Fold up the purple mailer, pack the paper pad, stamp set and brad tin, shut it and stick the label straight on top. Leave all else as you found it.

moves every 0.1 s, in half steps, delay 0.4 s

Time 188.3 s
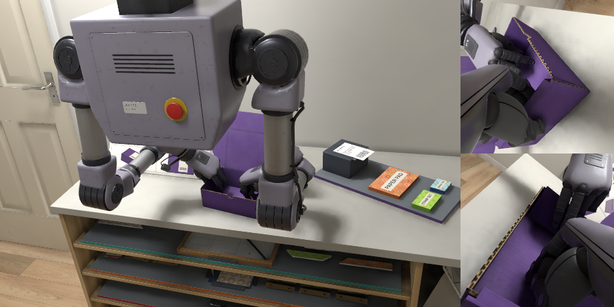C527 R499704553492600504413491549000t521544581i520545624m505544574r489540566l473537559e514650464 L467697572511592539410493544014t514456623i523426625m505428624r489460560l473463555e403650498

L504496498500500500500
Ri502528505 L504492498498498508500r500499499l500499499
L504490498497498517500
L504490498497498512500
Ri503528505
hold
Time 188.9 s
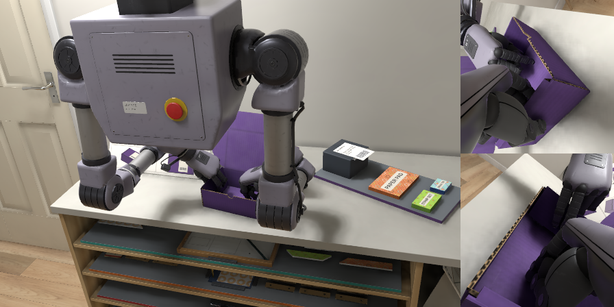C527 R499704553492600504413491549000t521544581i520545624m505544574r489540566l473537559e514650464 L467697572509592538410491543014t514455623i523426625m505428624r488458556l473461551e404650499

Ri503529505
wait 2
L509500494496502488500t503483492i500506499m500509497
L514508492490502478500t500499500i500500501m500501500
Ri503530505 L517516492484500483500t500499499i500498500m500498500
L519524493482498496500t500497499i500497500m500496501
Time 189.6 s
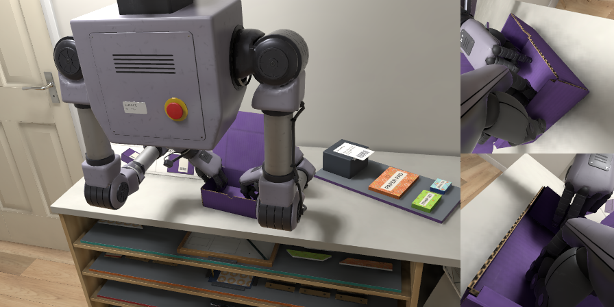C527 R499704552492600504413491549000t521544581i520546624m505544574r489540566l473537559e514650464 L467696572503593537411486543013t515455623i523426625m505428624r488457555l472461551e407650499

L512520496486500501500i500498500
Lt502490497i500498500m500498500
Ri503531505 Lt503491497i501494500m500494500r500500501
Lt503499497i501492500m500492500r500502505l500501504
Lt504504497i501492500r500503509l500502506
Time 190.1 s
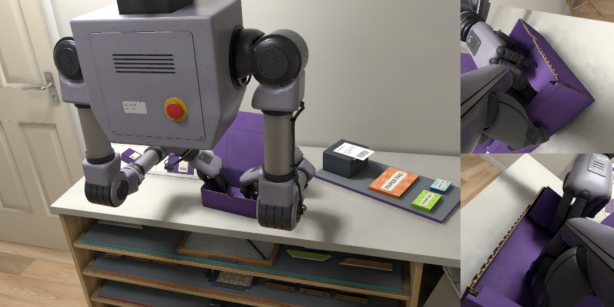C527 R499704553492600504413491549000t521544581i520545624m505544574r489540566l473537559e514650464 L470699571512596527410499544028t512469626i523425625m505427625r488457555l472461551e407650503

Lt504507497i501495500l500501506
L498508496497500501500t502502499i500499500m500501500r500501511l500501505
Lt500504501m500501501r500500508
L494506499t500490499i499507500m500504500r500500502l500500501
L490504501t501474493i499514499m500510498r500500497l500500498
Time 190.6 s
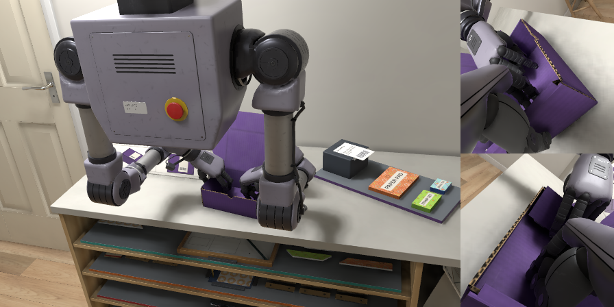C527 R499704552492600504413491549000t521544581i520547624m505544574r489540566l473537559e514650464 L471699571513596526410500544044t516475623i524415625m505418625r489460558l473462557e407650503

L487504502t503462486i498520498m500519495r500500497
Ri503528504 L487504502t504463485i499517497m500517495r500500497l500500497
L490504501t505460483i499515497m500512497r500500498
Lt506459481r500500498l500500498
Ri502523502 L497500498500498500500r500500498l500500498
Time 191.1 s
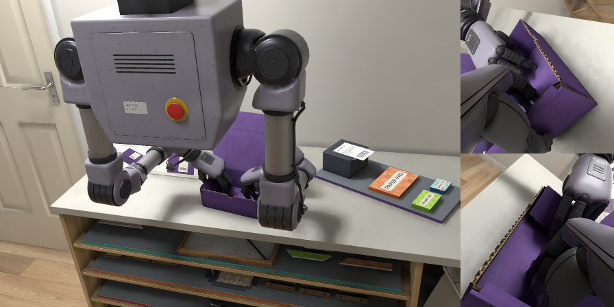C527 R499704553492600504413491549000t521544581i521549625m505544574r489540566l473537559e514650464 L471700571512596526410499544031t515473623i523426625m505428623r488458564l473463558e407650503

Ri502522502 L497496498503498502500r500500497l500500498
Ri502521503 L498492496507498504500m500507498r500500497l500499498
Rt500500499i502520503 L498490496508500507500l500499498
Ri501516502 L499488497507500504500i499510497m500508497
Ri501514502 Lt505465482m500509497l500499499
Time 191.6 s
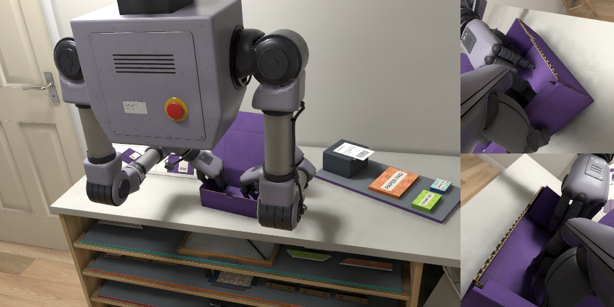C527 R499704553491600505413490549000t521544581i521554627m505544574r489540566l473537559e514650465 L469700571509596528410495544020t515468623i522433624m505434622r488454564l473463554e407650503

Ri501514502 Lt505466482l500499499
Ri501512503
Ri501510503 Ll500499499
Ri501508503
Ri501506502
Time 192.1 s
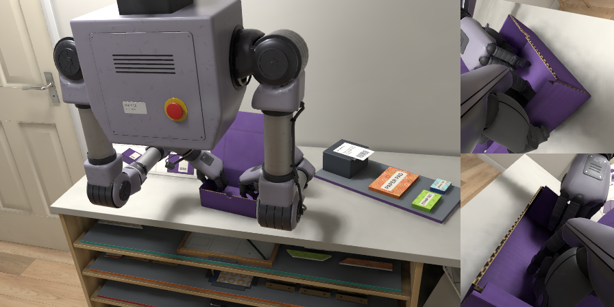C527 R498704553491599505413490549000t521544580i521554625m505544574r489540566l473537559e514650465 L468699571504594533411489544018t515466623i522432624m505434623r488453562l472461552e408650501

Ri500504502
Ri500503501
Ri500502501 L501496498498498496500t504471486i500507498m500506498
Ri500501500 L498500499497498493500t503475489i500505499m500503499
Ri500499500 L497504501496498491500t503478490i500503499m500502499
Ri500497500 L495506501495500490500t502480492i500502500m500501500
Ri500496499 L493508500495498492500t502481492m500500501
Ri500495498 Lt501481493i500502500m500499501
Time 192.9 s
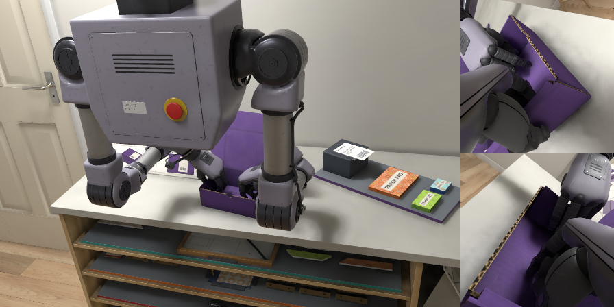C527 R498704553491599505414490549000t521544580i521551625m505544574r489540566l473537559e513650465 L468699571505595532411490544018t515466623i522432624m505434623r488453562l472460551e407650501

Ri500494497 Lt501482493i500502499
Ri499493497
Ri499492497 Li500501500
Ri499491496 Lt501483494
Ri499490496
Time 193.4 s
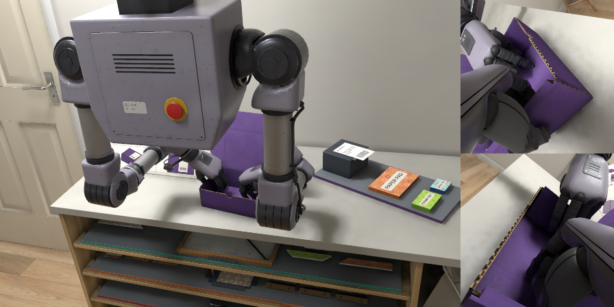C527 R498704553491599505414489549000t521544580i521550625m505544574r489540566l473537559e513650465 L469700572510595531410495544021t516467623i522431625m505432624r488452562l472460551e406650502

Ri499489495
Ri499488495
Ri499487494 L496510500500498504500t502472488i500508498m500506498
Ri499486494 L499512497507498516500t504465482i499512497m500510496
Ri499490495 L500512496506498518500t504465481i500512496
Ri499489495 L501510494t504462480i499515496m500513496
Ri499490495 L501508494499498502500
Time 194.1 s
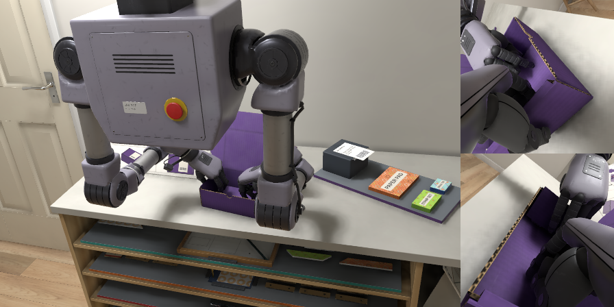C527 R497704554491599505414489549000t521544580i521548625m505544574r489540566l473537559e513650465 L469700572509595531410494544021t516467623i523430625m505432624r488452562l472460551e407650501

hold
hold
Ri500495497
hold
Ri500497498
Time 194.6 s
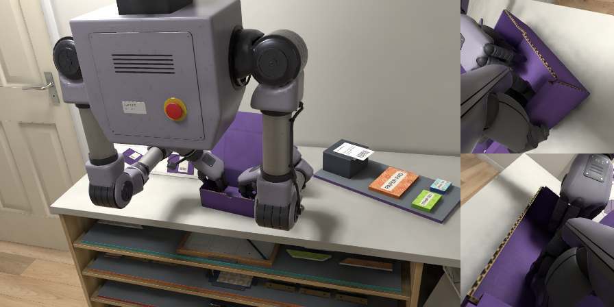C527 R497704554491599505414490549000t521544580i520541622m505544574r489540566l473537559e513650465 L468700572500593536411483543014t515464623i522434624m505435624r488453561l472460551e410650499

Ri500499499
L500508496494498499500
Ri500502501 L499508497488498500500
L501510498485498502500
L500510500484496504500t505463479i500511497
Ri500502501 L500510500482496503500m500510496
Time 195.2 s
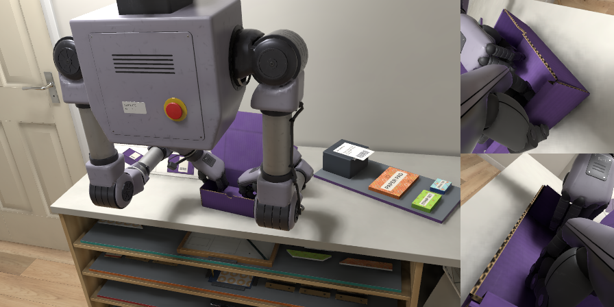C527 R498705553492600504414491549000t521544580i519536618m505544574r489540566l473537559e513650465 L468700572499593536411483543014t515464623i522435624m505435624r488453561l472460551e410650500

L500512500482496503500
L499512502479496504500
L499514502479496504500t506462479
L499514502483496501500i500509497m500508497
Lt506463481i499511496m500511495
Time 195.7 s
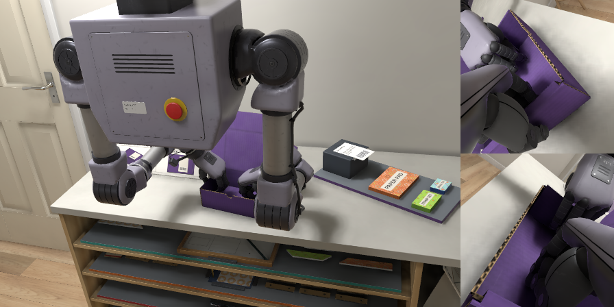C527 R498705553492600504413491549000t521544580i520537619m505544574r489540566l473537559e513650465 L469700571496596526411485543014t514465623i522436624m505436624r488453561l472460551e412650504

hold
L497514501491498499500t506463480
Ri500501501
hold
hold
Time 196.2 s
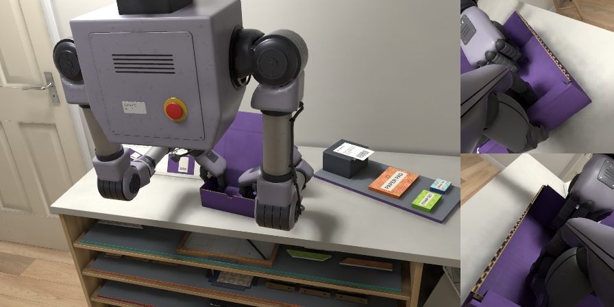C527 R498705553492600504413491549000t521544580i520537619m505544574r489540566l473537559e513650465 L469700571493598519411486543013t514466624i522437624m505437623r488453562l472460551e413650508

L496510500496498495500
L493506500502498492500
L491504499505498489500
L491500499506500490500
Ri500501501 L491500499502500492500
Lt505464481m500511494
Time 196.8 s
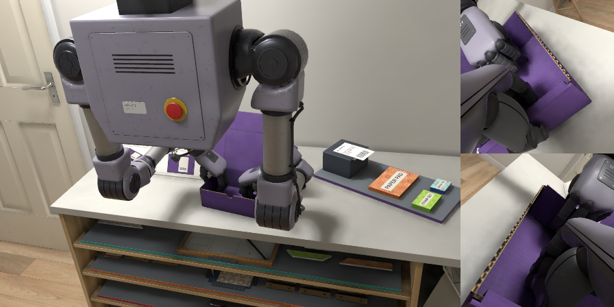C527 R498705553492600504413491549000t521544580i520537619m505544574r489540566l473537559e513650465 L469700572494598520411486543013t514465623i522437624m505437623r488452562l472460551e412650507

Ri500501501
Ri500502501 L496500500
hold
Ri500503501
Lt504464481
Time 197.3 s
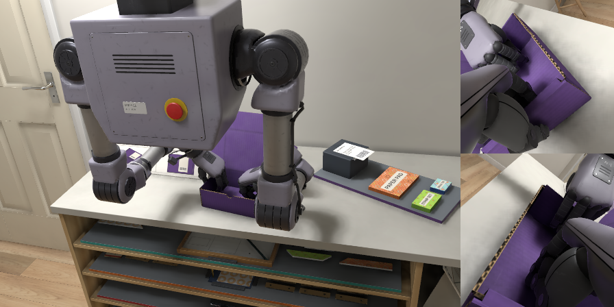C527 R498705553492600504413491549000t521544580i520537620m505544574r489540566l473537559e513650465 L468700572498597524411488544012t515464623i522437624m505437623r488451563l472460551e410650506

Ri500503502
hold
L497508501494496499500
L497516501486496501500
L499524502483496501500m500510495
Ri500504502 L499530502482494503500t506463480
Ri500505502 L497530501
L497530501489496498500m500508497
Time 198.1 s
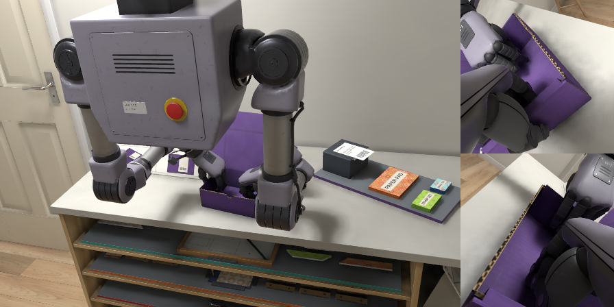C527 R498705553492600504413491549000t521544580i520537620m505544574r489540566l473537559e513650465 L468700571498597523411488543013t515465623i522437624m505438623r488452563l472460551e411650506

Ri501507503
hold
hold
L494524499499498495500
L492518498508500491500
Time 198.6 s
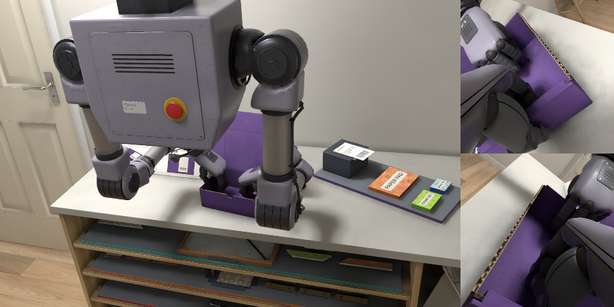C527 R498705553492600504413491549000t521544580i520537619m505544574r489540566l473537559e513650465 L469700571495599516410489543012t514467624i522440623m505440621r488452562l472460551e413650509

L491514495514500488500
Ri500505503 L491508495518500485500
L494504494520500486500m500509496
L494500494519500488500t505464481
L495498497511500490500
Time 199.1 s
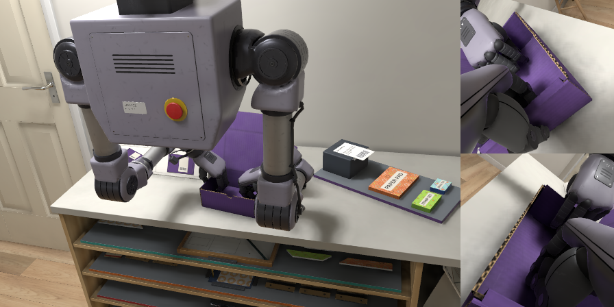C527 R498705553492600504413491549000t521544580i520538619m505544574r489540566l473537559e513650465 L469700572498597523411488543011t515465623i522439623m505439622r488452563l472460551e411650507

Ri500504502
L498500499
hold
hold
Ri500503502 L496496500494498487500t504469485i499508497m500509495
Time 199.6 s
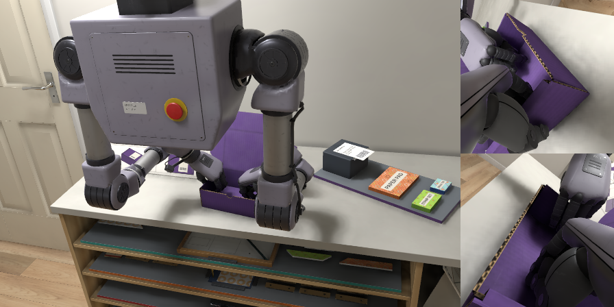C527 R498705553492600504413491549000t521544580i520538620m505544574r489540566l473537559e513650465 L468700571505593537410488543011t515464623i522438623m505439623r488452563l472460551e407650499

L492492502485498479500t504472487i500507497m500507496
L491490506477500479500t504473488i500505498m500506497
Ri500502501 L492490509473500483500t504473489i500504499m500504498
L491492511469500486500t503472489i500503500m500503499
L492494509467500489500t503472488i500502499m500502499
Ri500499500 L491498511465500493500i500502499m500502499
Ri500498499 L492502509465500495500t504471488
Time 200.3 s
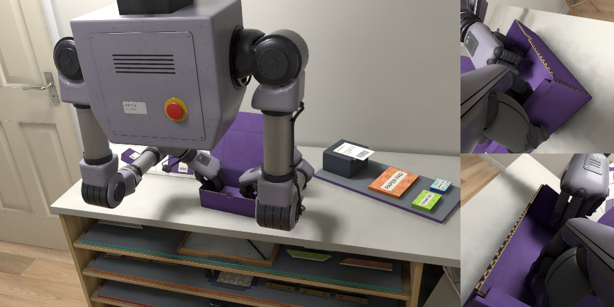C527 R498704553492600505414491549000t521544580i520540621m505544574r489540566l473537559e513650465 L468699571514595526410501544014t515468624i522438623m505439622r488451564l472460551e404650504

L492510505473500498500t503471489i500505499m500506498
L499518497t502476491i499507499m500509497
L499522497489498503500r500501499
L499526497489498503500t503474490i500505499m500506498
L499532497488498504500
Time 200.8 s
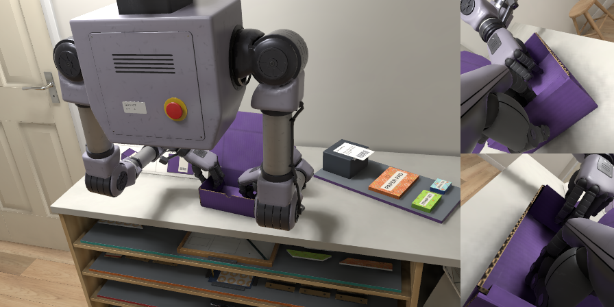C527 R497705553492600505414491549000t521544580i520538620m505544574r489540566l473537559e513650465 L467697573520598502411517543012t515464623i522437623m505437623r488453561l472460551e404648516

L498534499488498504500t503474489r500502499
L499536497
Ri500500501
L498536496
L498536496488498504500
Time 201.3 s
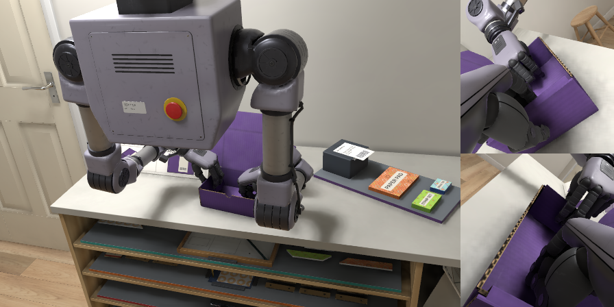C527 R497705553492600505414491549000t521544580i520538620m505544574r489540566l473537559e513650465 L467697572520598499412519543011t515465624i522439624m505439623r488453560l472460551e405648517

Ri500499499
Rt500501500
Ri500501500
Ri500503501
Ri500503502 Lt503470487i500506498m500507497
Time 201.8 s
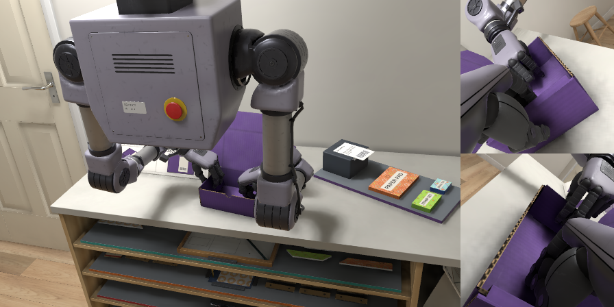C527 R498704553492600504414491549000t521544580i520538620m505544574r489540566l473537559e513650465 L467697573520598498412518544011t515465624i522439624m505439623r488454560l472460551e405648517

Ri500503502 L498536496491496506500t505462480i499511496m500511495
L500534496497496510500t505460478i499511495m500512494
L500534496498496511500
Ri500504502 L500534496497496510500
Ri500505502 L500532493498494508500r500502499
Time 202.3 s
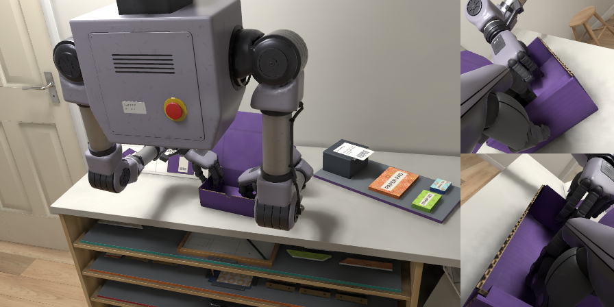C527 R498704553492600504414491549000t521544580i520538620m505544574r489540566l473537559e513650465 L467697573519598499412517544009t515465624i522440623m505440623r488454560l472460551e405648517

L500532493499494509500
Ri500506502 L500532493499496509500t505462479
L501530491501496510500m500510495
L501530491502496508500r500501499
Ri500505503 L501530491501496505500
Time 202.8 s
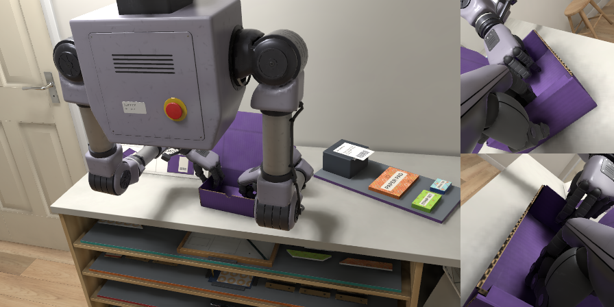C527 R498705553492600504413491549000t521544580i520538620m505544574r489540566l473537559e513650465 L467698573512599506410509543007t516463624i522441622m505441622r488454559l472460551e406649514

L501528491500498504500
Ri500504503
Ri500503502
Ri500503502 Lm500509496r500501499
hold
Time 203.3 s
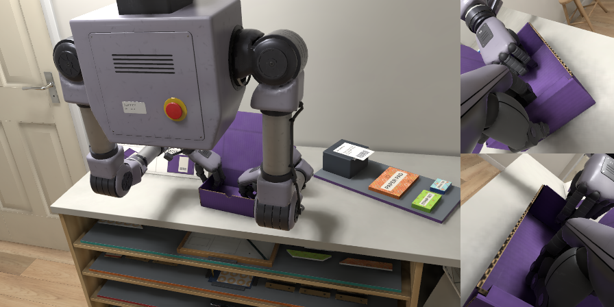C527 R498705553492600504413491549000t521544580i520539620m505544574r489540566l473537559e513650465 L467698573505599512410499543005t516462623i521442622m505442622r488455558l472460551e408649512

hold
L499534495487498494500t504468484i500505498m500506497
L498540496480498490500t503472487i500503499m500504498
L495542497t503474489i500501500m500502499
Ri500504502 L495542497489496498500t502475490i500500501m500501500
Lt502476491i500500501m500501500
Lt502477491i500499500m500501500
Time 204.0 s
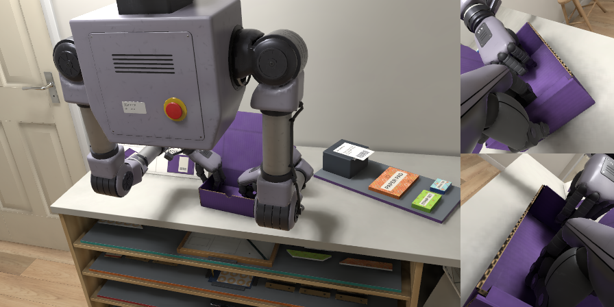C527 R498704553492600504413491549000t521544580i520538620m505544574r489540566l473537559e513650465 L467698573507599508410503544006t516463624i521443622m505442621r488455558l472460551e407649514

Lt502478492m500501500
Ri500504502 Lt502479492m500501500
hold
Lr500502499
Ri500505502 L495540497t501484495m500501500r500501499
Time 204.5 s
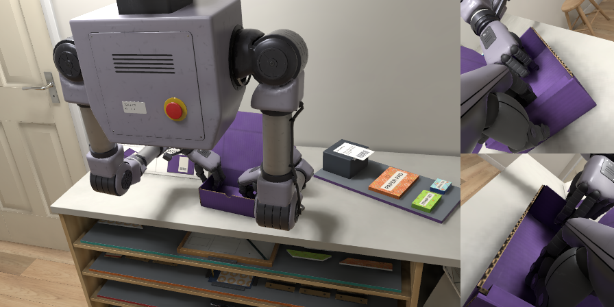C527 R498704553492600504413491549000t521544580i520538620m505544574r489540566l473537559e513650465 L467698573509599507410505544009t516464624i522440623m505441622r488455558l472460551e407649514

L493526496489496495500t500495499r500501500
L493510496490496489500t500500499i500499500m500499500r500500501
L489500498486496480500t500500499
Ri500503502 L488490500483498473500i500499500
L487486502479500469500t500499500m500501499r500500499
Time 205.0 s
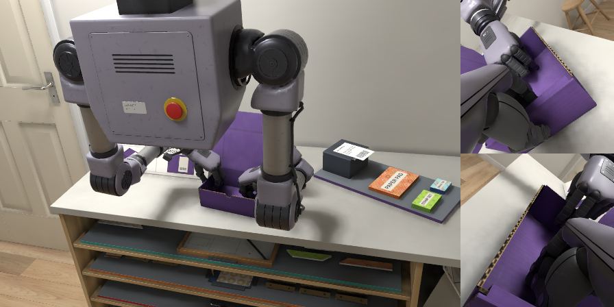C527 R498704553492600504413491549000t521544580i520539620m505544574r489540566l473537559e513650465 L468698573510599507410506543010t516465624i522440623m505440623r488455557l472460551e406649514

Ri500502501 L487490502480500471500t500501500m500501499r500500499
Ri500502501 L491496499485500482500i500501500m500502499r500501500
Lr500500501
Ri500501501 Lm500504498
L497504498m500505498
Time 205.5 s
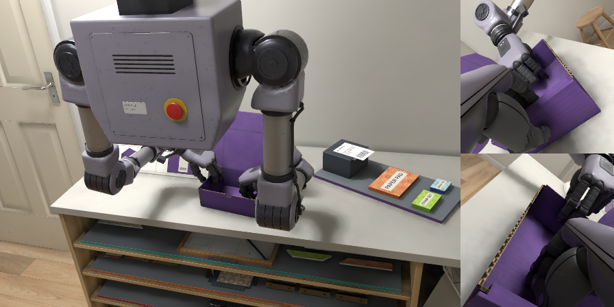C527 R498704553492600504413491549000t521544580i520540621m505544574r489540566l473537559e513650465 L467695573531595496414530541015t515466624i522437623m505436624r488455558l472460551e401648517

Lt500501501i500496501m500498501r501505508l501502509
L497508498501500503500t500498501i500495502m500497502
L497510498501500505500
Ri500502501 L499512495501500505500t500496500
Ri500503501 L500514496501500505500t500495500
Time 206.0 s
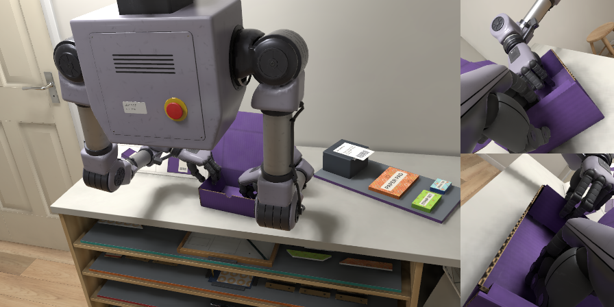C527 R498704553492600504413491549000t521544580i520539621m505544574r489540566l473537559e513650465 L466694573536593492415536539017t515467624i522436624m505436624r488455559l472460551e401648518

L502514497503500507500
L503512495505500508500t499500500i500502500
L504514493504500509500t500493497i499507499m500506498r500500499l500500499
L506518494504500509500t502483493i499511497m500511496r500500497l500500497
L506520494503500511500t503476489i499512496m500512495r500500497
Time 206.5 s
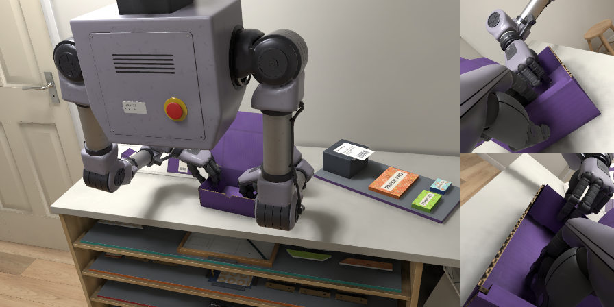C527 R498704553492600504413491549000t521544580i520539620m505544574r489540566l473537559e513650465 L466696573532594493414532540017t515463625i522431626m505431626r489460566l473462560e401648518

L507524492501500510500m500508497r500500497l500500498
Ri500503502 L508526491499500509500i499507498m500507497r500500497l500500498
Ri500503502 L508530491498498511500r500499498l500500498
Ri500503502 L509534489497498512500r500499498l500500498
L509536489498498511500r500499498l500500498
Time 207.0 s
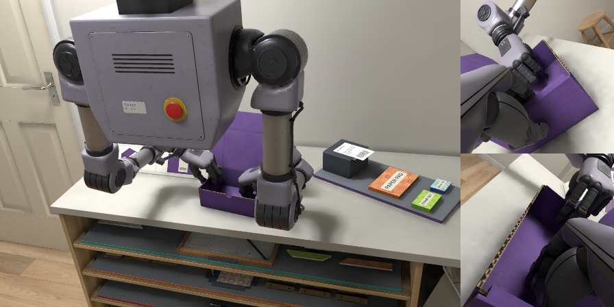C527 R498705553492600504413491549000t521544580i520538620m505544574r489540566l473537559e513650465 L466697573526597499412524542006t515460623i522440623m505439623r488458563l473462557e403648516

Ri500504502 L509534489l500499498
Ll500499498
Ri500505503 L509532489493498503500l500499498
Ll500499498
Ri500506503
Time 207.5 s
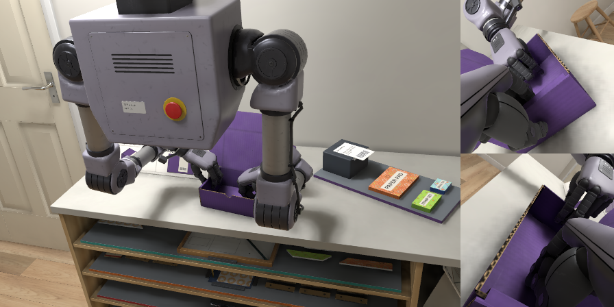C527 R497705554492600504413491549000t521544580i520537619m505544574r489540566l473537559e513650465 L466698573519598503411516543004t515459622i522441624m505440623r488454559l473462554e404648515

Ri500505502 Lt503479491l500499499
Ri500506503
Ri501507503
Lt502484494i500504499m500504499
Ri501508504 L508522491494498499500t501494498i500501499m500501499r500501500
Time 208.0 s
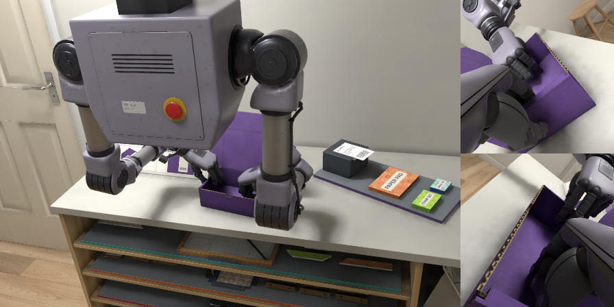C527 R497705554492600504413491549000t521544580i520537619m505544574r489540566l473537559e513650465 L466698573518598503411515543004t515460622i522441624m505440623r488454559l472460551e404649515

R510514487 L506512490493498496500t500501500i500499500m500499500r500500501
Ri500506504 L505500491495498492500r500500501
R507514488 L502488492498498492500i500499500m500499500r500499500
Ri500504502 L501462494t501499499i500498500m500498500r500500499
Ri500503501 L500438496t501500499i500497500m500497500
Ri500504501 L487416494499498497500t500506500i501493501m500494501r500502502l500501503
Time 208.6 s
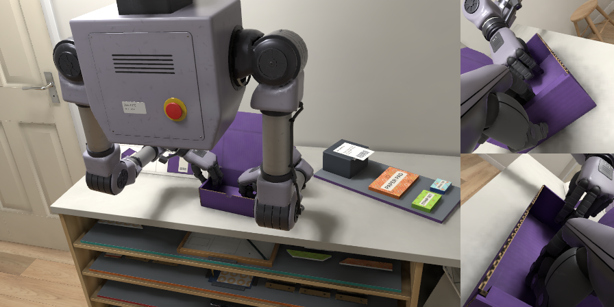C527 R498704553492600504413491549000t521544580i520539621m505544574r489540566l473537559e513650465 L467698573520598502411518542008t515463623i522440623m505439623r488454559l472460551e403649515

R505516491i500505502 L466406486500494493500t500510501m500494502r500504504l501502505
R513514487 L435418468499492486500i500496501m500496502r500504505l501502506
R526514481 L415436451499490478500r500503504l500501505
R543514472t500499500 L412438437497490475500i500499501
R558514467i500503501 L422432432492492474500l500500502
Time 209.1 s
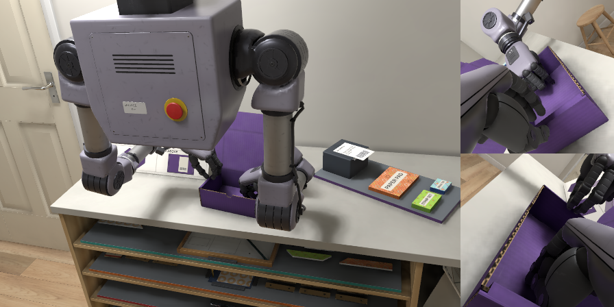C527 R499704553492600504413491549000t521545580i520541621m505544574r489540566l473537559e514650464 L465682572525597503411521540018t515468623i522435624m505434623r488455560l472461552e396648514

R572514462 L438422429487494476500r500501501
R581514460t500498501i500502501 L450416428479494478500
R584514458i500503502 L464412429471494478500
R588514455i500502501 L475414433470496480500
R589514454i500501501 L488444458480498488500
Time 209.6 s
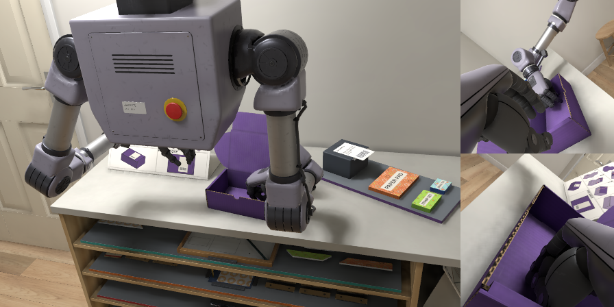C527 R508704548492600504413491549000t521545580i520541621m505544574r489540566l473537559e524649460 L446662558542590503414539532028t515475624i522432625m505431625r489459565l473462559e359632502

R586514454 L498482485
R585514456 L502500497497500498500
R582514458
R575514461
R566514465i500503501
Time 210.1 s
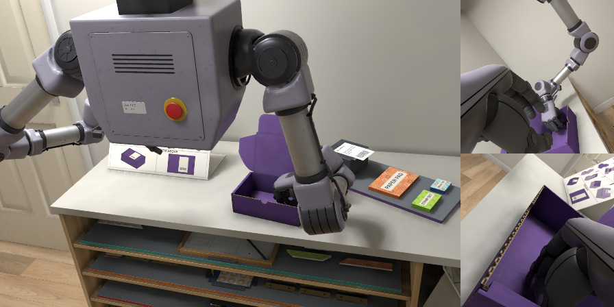C527 R528704539492600504413491549000t521544580i520540621m505544574r489540566l473537559e542645452 L439643543555582487420557520028t515475624i522432625m505431625r489460566l473462559e339610501

R547514473
R530512481i500504501
R511504490t499500500
R499488495
R495452497i500503502
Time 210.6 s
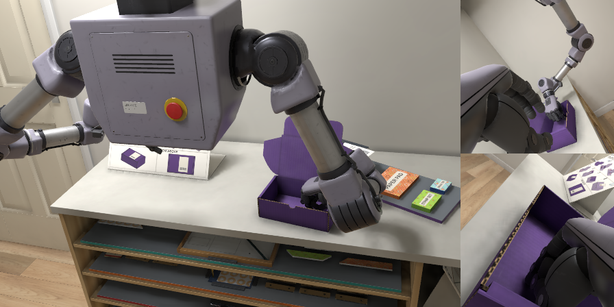C527 R547704531492600504413491549000t521544580i520540621m505544574r489540566l473537559e554639447 L439643542556582487421557520028t515475624i522432625m505431625r489460566l473462559e339611501

R498420499i500502502
R508406495t501500500i500503502
R513406487
R521406477
R525412475i500501500
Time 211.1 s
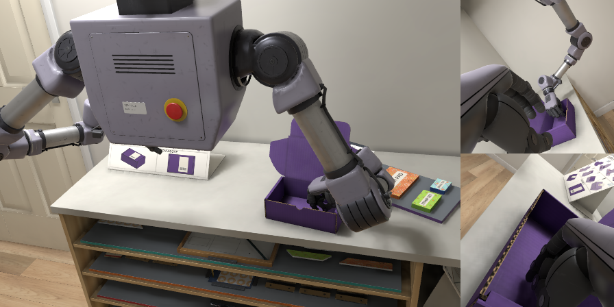C527 R548698529493600504413492549000t520544580i520544623m505544574r489540566l473537559e559636443 L439643542556582487420557520028t515475624i522432625m505431625r489460566l473462559e339611501

R518444483
R504482493
Ri500502501
Ri500502501
hold
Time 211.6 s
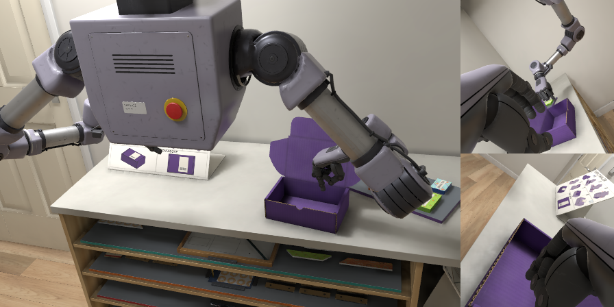C527 R553674525493600504413492549000t521544580i520545624m505544574r489540566l473537559e575620436 L439643542556582487421558520028t515475624i522432625m505431625r489460566l473462559e339611501

hold
hold
L503502499
hold
hold
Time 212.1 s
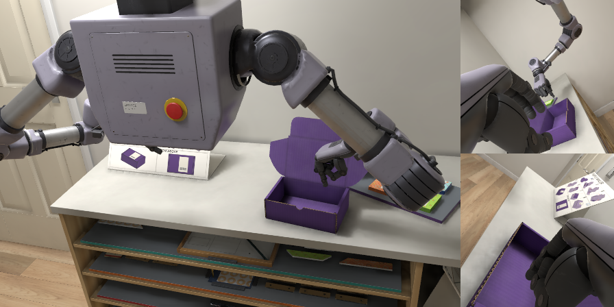C527 R553673525493600504413492549000t521544580i520547624m505544574r489540566l473537559e575620436 L439643542556582487420557520028t515475624i522432625m505431625r489460566l473462559e339611501

hold
R465476493509496512500
R429452485516492524500
R416440480519490530500
R418436481518490532500
R425434478515492533500
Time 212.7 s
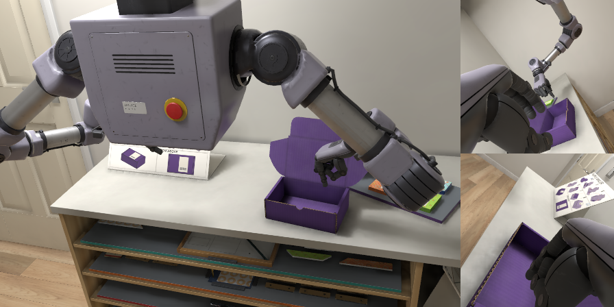C527 R552673525492600505413490549000t521544580i520547624m505544574r489540566l473537559e575619435 L440643542556582487420557520028t515475624i522432625m505431625r489460566l473462559e340612501

R426430476514494534500
R430426476514494534500
R439428477514496532500
R461452483508498521500
L500500500
